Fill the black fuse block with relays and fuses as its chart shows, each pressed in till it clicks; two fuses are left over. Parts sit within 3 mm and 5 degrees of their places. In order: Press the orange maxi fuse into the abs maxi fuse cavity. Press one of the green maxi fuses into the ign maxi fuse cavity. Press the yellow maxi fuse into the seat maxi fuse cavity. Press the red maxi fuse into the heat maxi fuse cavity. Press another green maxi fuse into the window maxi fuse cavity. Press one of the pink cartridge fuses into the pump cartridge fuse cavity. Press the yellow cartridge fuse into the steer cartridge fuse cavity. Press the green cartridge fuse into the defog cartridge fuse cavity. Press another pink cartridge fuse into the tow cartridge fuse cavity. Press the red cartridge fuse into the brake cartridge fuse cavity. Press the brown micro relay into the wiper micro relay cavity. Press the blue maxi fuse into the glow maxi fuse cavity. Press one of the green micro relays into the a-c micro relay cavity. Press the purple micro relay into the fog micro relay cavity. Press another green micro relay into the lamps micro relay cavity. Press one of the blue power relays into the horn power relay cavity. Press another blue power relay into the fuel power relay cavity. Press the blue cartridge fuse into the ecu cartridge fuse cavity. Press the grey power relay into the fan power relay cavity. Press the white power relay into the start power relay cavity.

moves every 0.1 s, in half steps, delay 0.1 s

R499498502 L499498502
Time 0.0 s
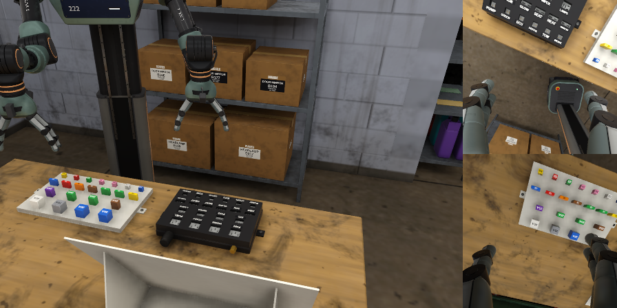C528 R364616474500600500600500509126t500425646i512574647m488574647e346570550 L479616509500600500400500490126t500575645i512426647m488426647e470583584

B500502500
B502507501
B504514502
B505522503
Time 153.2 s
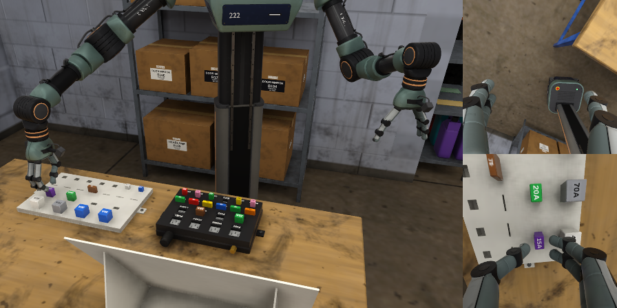C528 R362655487498600494474493404025t500479646i512520647m488520647e400564554 L626615498500600500402500481126t500575645i512426647m488426647e611583571

R503522503t500506500i500495500m500495500
R503510503t500506500i500495500m500495500
R501502502t500506500i500495500m500495500
Rt500502499i500499499m500499499
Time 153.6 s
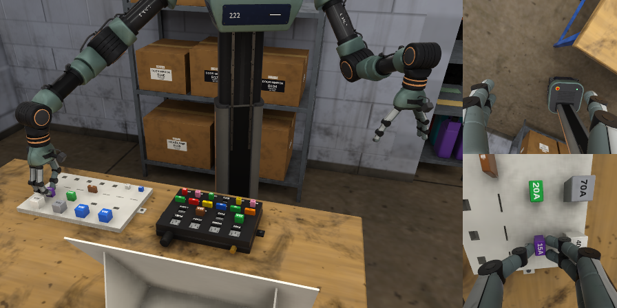C528 R362659487498600494474493404013t500485646i512515647m488515647e403566551 L626615497500600500402500481126t500575645i512426647m488426647e611583571

Rt500506497i500496498m500496498
Rt500510495i500493497m500493497
Rt500512495i500490497m500491497
hold
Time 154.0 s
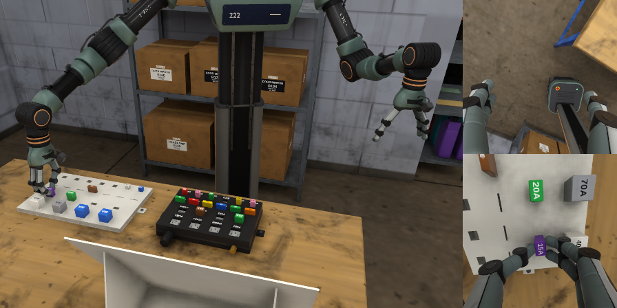C528 R362659487498600494474493404011t500486645i512515646m488515646e403566550 L626615498500600500402500481126t500575645i512426647m488426647e611583571

R503492503i500491497
R503484503
R501472502
R501466502
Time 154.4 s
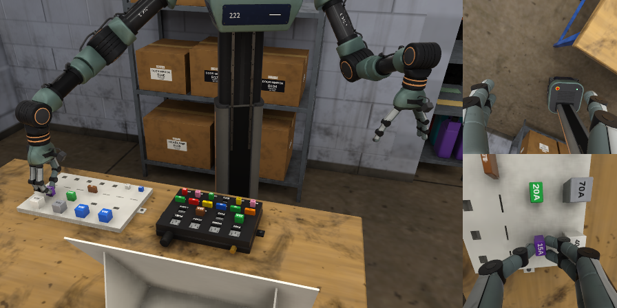C528 R363657487498600494474493404011t500486645i512514647m488515646e402566552 L626615498500600500402500481126t500575645i512426647m488426647e611583571

R501478504
R501490504
hold
hold
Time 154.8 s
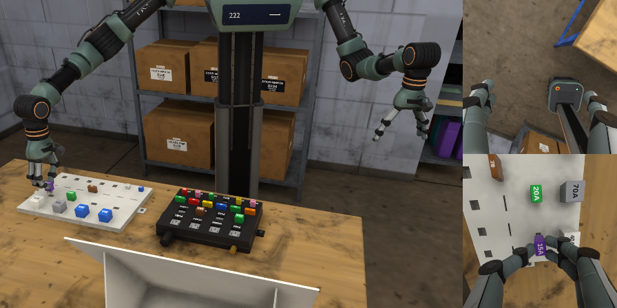C528 R362654487498600494474493404011t500486645i512514647m488515646e399564555 L626615498500600500402500481126t500575645i512426647m488426647e611583571

hold
hold
R503498503
R506498505
hold
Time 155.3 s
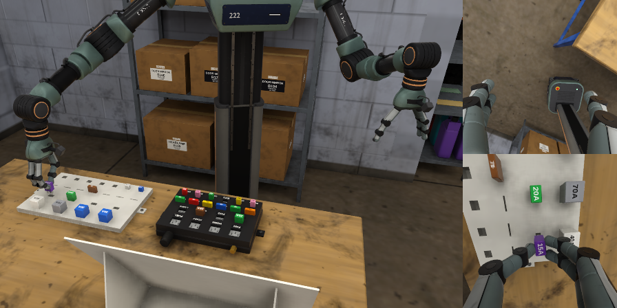C528 R363654487498600494474493404011t500486645i512514647m488515646e399564555 L626615498500600500402500481126t500575645i512426647m488426647e611583571

hold
hold
R508476500
R518458497
R544448493
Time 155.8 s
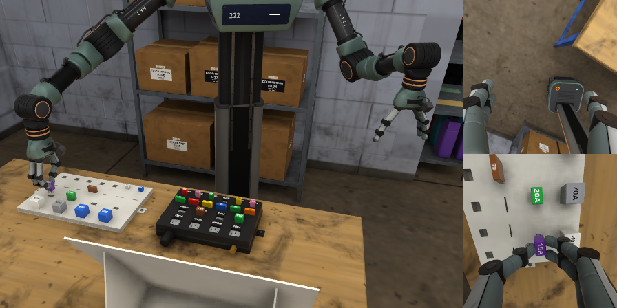C528 R363652486498600494474493404011t500486645i512514647m488515646e398563556 L626615497500600500402500481126t500575645i512426647m488426647e611583571

R571450487
R593462482
R600482478
R602492478
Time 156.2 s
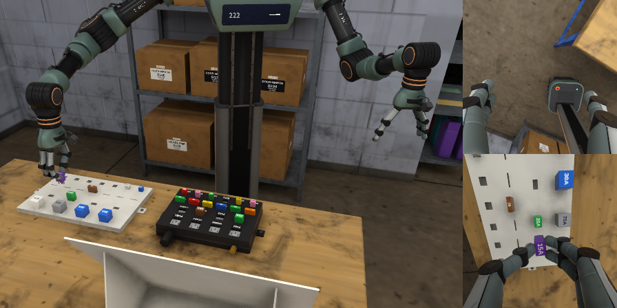C528 R377643483498600493474493404011t500486645i512514647m488515646e394559561 L626615498500600500402500481126t500575645i512426647m488426647e611583571

R601496476499502498500
R602498478
R602498478
R602498478
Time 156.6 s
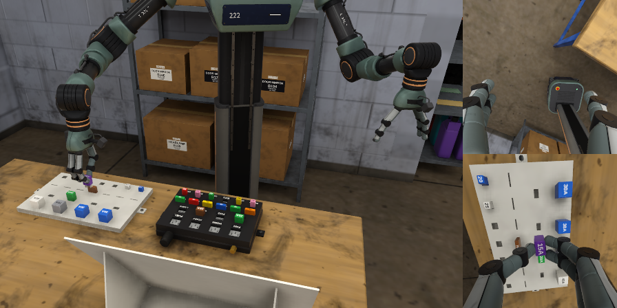C528 R399642478498600493473493404011t500486645i512514647m488515646e401568560 L626615497500600500402500481126t500575645i512426647m488426647e611583571

R602498478
R602498478500502500500
R602498478
R602498478
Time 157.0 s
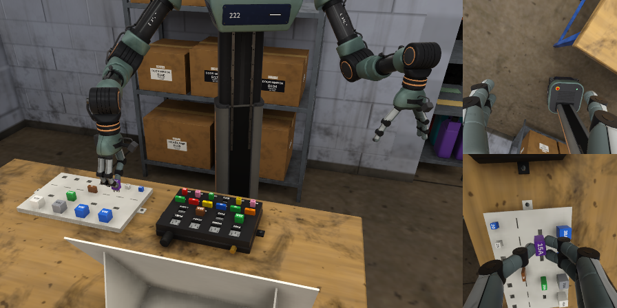C528 R421642472498600493472493404011t500486645i512514647m488515646e415579556 L626615498500600500402500481126t500575645i512426647m488426647e611583571

R604498477
R602498478
R600498478
R600498478498502501500
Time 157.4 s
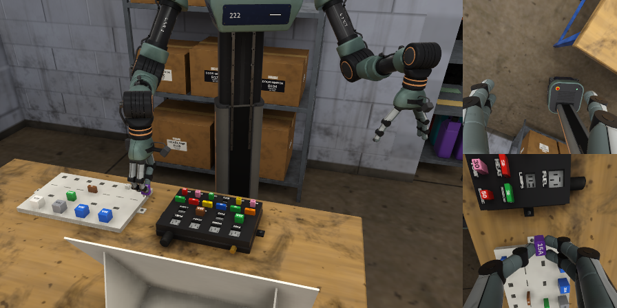C528 R444642467498600494472493404011t500486645i512514647m488515646e434588550 L626615498500600500402500481126t500575645i512426647m488426647e611583571

R602498478
R604498477
R600498478
R602498478
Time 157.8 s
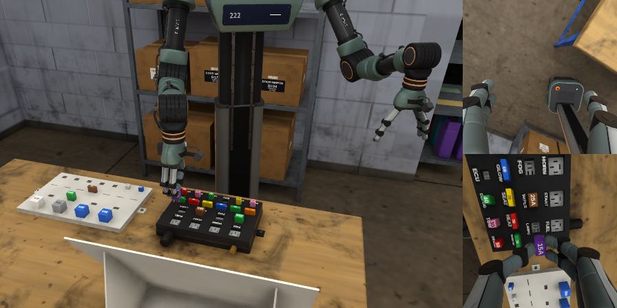C528 R466642462498600493471493405011t500486645i512514647m488515646e455590544 L626615498500600500402500481126t500575645i512426647m488426647e611583571

R596502477
R586512480
R574524484
R543528491
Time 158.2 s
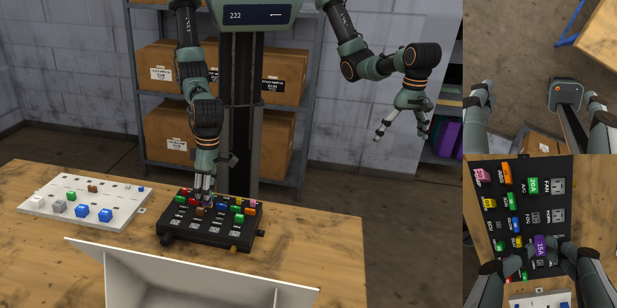C528 R488644456498600493471493405011t500486645i512514647m488515646e472586539 L626615498500600500402500481126t500575645i512426647m488426647e611583571

R518528499
R502516501
hold
hold
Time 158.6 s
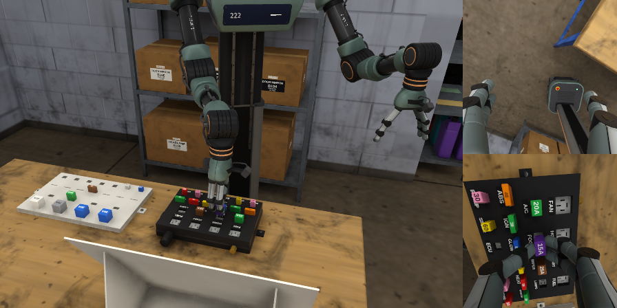C528 R494650455497600493471493405011t500486645i512514647m488515646e476584536 L626616498500600500402500481126t500575645i512426647m488426647e611583571

hold
hold
hold
R496500501
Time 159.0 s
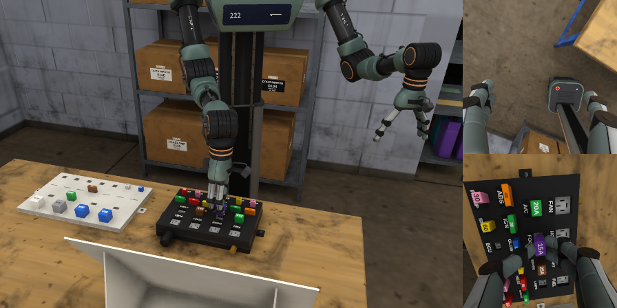C528 R494649455498600493471493405011t500486645i512514647m488515646e476584536 L626615498500600500402500481126t500575645i512426647m488426647e611583571

hold
R496498501
hold
hold
hold
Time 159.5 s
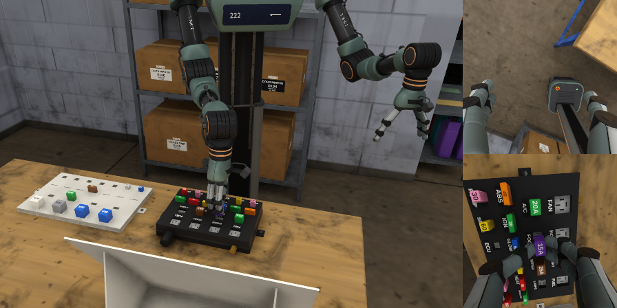C528 R493650455498600493471493405011t500486645i512514647m488515646e476584536 L626615498500600500402500481126t500575645i512426647m488426647e611583571

R499504502
R499510502
R497510503
R497506503
R499508502
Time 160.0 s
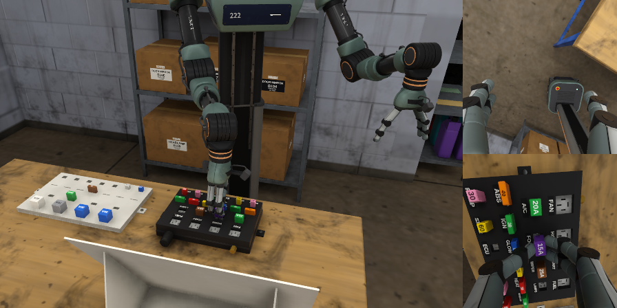C528 R493652455498600493471493405011t500486645i512514647m488515646e475584536 L626615498500600500402500481126t500575645i512426647m488426647e611583571

R499512502
R499510504
R499510504
hold
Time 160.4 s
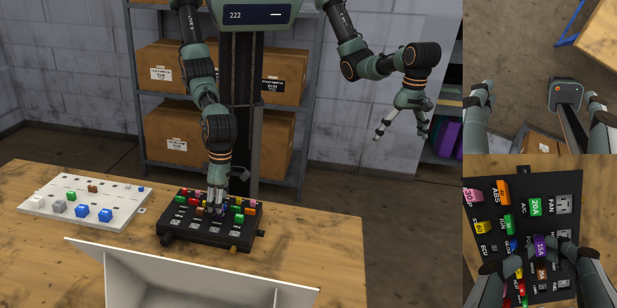C528 R493652455498600492471492405011t500487645i512514646m488515646e475584536 L626615498500600500402500481126t500575645i512426647m488426647e611583571

hold
R499502504
R499496504
R498498501
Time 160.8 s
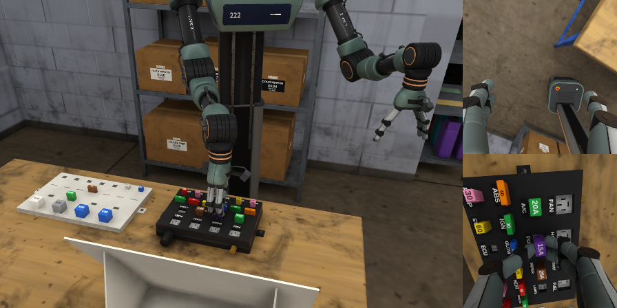C528 R493652455498600492471492405011t500486645i512514646m488515646e475584536 L626615498500600500402500481126t500575645i512426647m488426647e611583571

R498500499
R498500501
R501500504
hold
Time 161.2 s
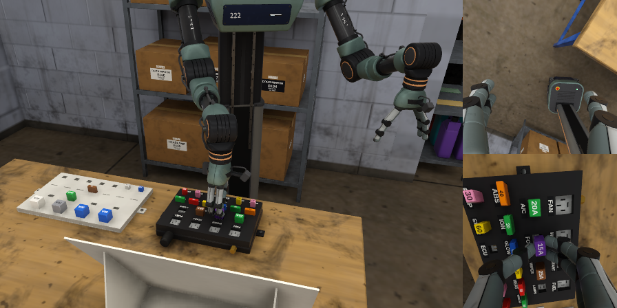C528 R494652454498600493471493405011t500486645i512514646m488515646e475584536 L626615498500600500402500481126t500575645i512426647m488426647e611583571

R501500504
R500500506
R498500507
R495500506t500510496i500490496m500491497
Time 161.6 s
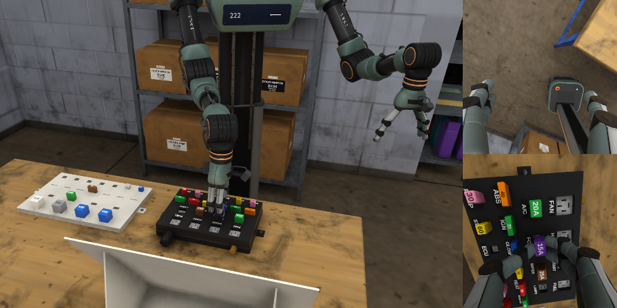C528 R494652455498600493471492405011t500486645i512514646m488515646e476584536 L626615498500600500402500481126t500575645i512426647m488426647e611583571

R494500502
R494498500
R496498499
R498498499
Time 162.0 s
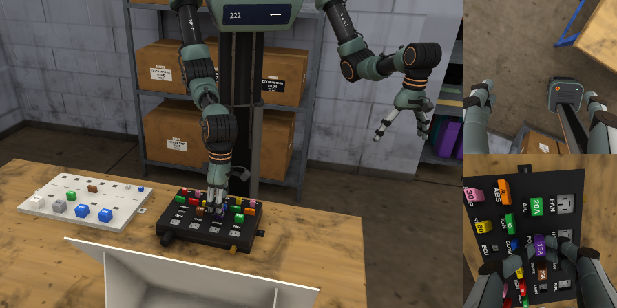C528 R493652455498600493471493405011t500486645i512514646m488515646e475584536 L626615498500600500402500481126t500575645i512426647m488426647e611583571

R499498498
R500500500
R499502502
R499504504
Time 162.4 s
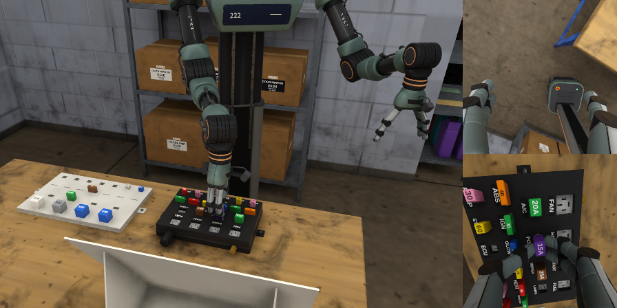C528 R493652455498600493471493405011t500486645i512514646m488514646e475584536 L626615498500600500402500481126t500575645i512426647m488426647e611583571

R499506502
R499506502
hold
hold
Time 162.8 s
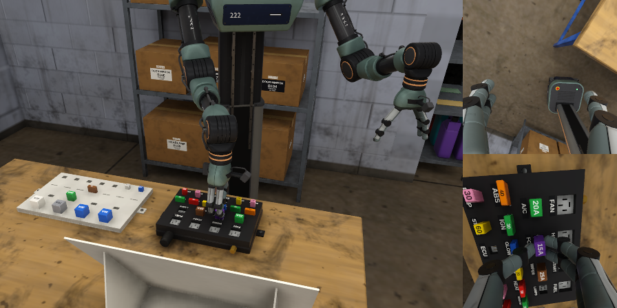C528 R494653455498600493471492405011t500486645i512514646m488514646e476584536 L626615498500600500402500481126t500575645i512426647m488426647e611583571

R497514503t500517493i500487495m500487495
R497522505t500521490i500483493m500483493
R495524506i500483492
R494526508t500521490i500482492m500483493
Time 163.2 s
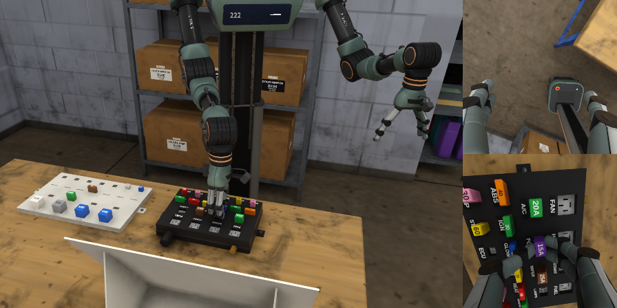C528 R494654455498600492471492405010t500487645i512514646m488514646e475583536 L626615498500600500402500481126t500575645i512426647m488426647e611583571

R493526506
R495518506
Rt500522489i500484493
hold
R495516506t500517492i500487495m500487495
R497508503t500506498i500495499m500496499
R498498501t500499500i500501500m500501500
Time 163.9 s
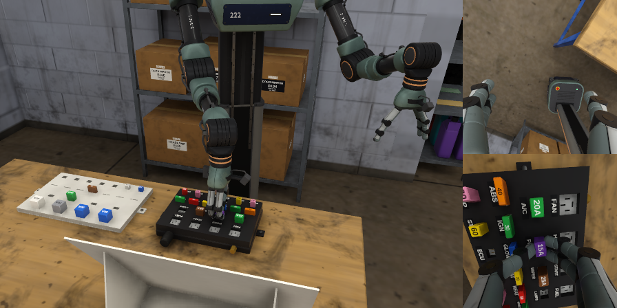C528 R494655455498600492471492405010t500487645i512514646m488514646e475584536 L627615498500600500402500481126t500575645i512426647m488426647e611583571

R498496501t500498500i500502500m500502500
R496492501t500497500i500503500m500503500
R487478504t500497500i500504500m500504500
R473464508t500493500i500506500m500505500
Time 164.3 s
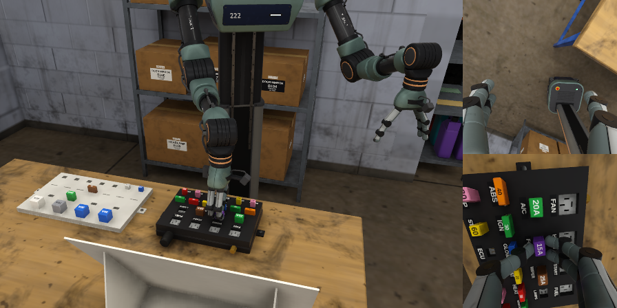C528 R493655455498600493471493405016t500483645i512516646m488516646e475584536 L626616497500600500402500481126t500575645i512426647m488426647e611583571

R444464517t500492500
R417472523t500495500m500503500
R399484526t500499500i500502501
R397494525m500501501
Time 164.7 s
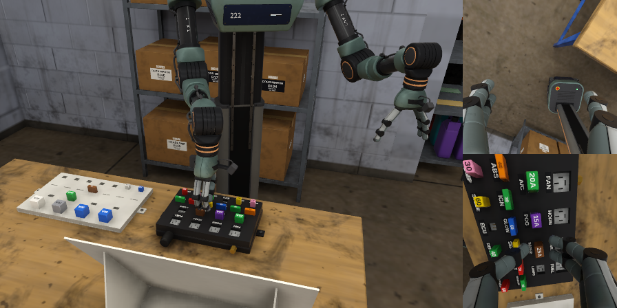C528 R482648458498600492471492405028t500476645i512521646m488521646e468588540 L627615498500600500402500481126t500575645i512426647m488426647e611583571

R393498526
R395498527502498499500
R397498527
R399498526
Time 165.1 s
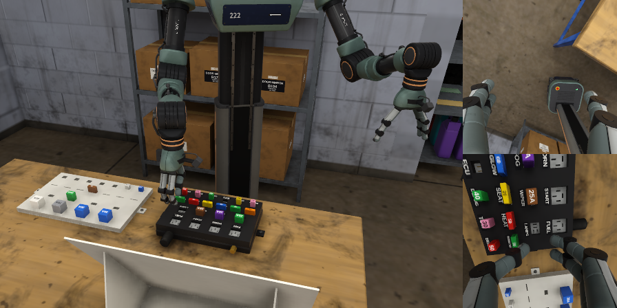C528 R460647463498600493472493404029t500476645i512522647m488522647e449590546 L626615498500600500402500481126t500575645i512426647m488426647e611583571

R399498526
R397500527
R397498527500498500500
R397498525
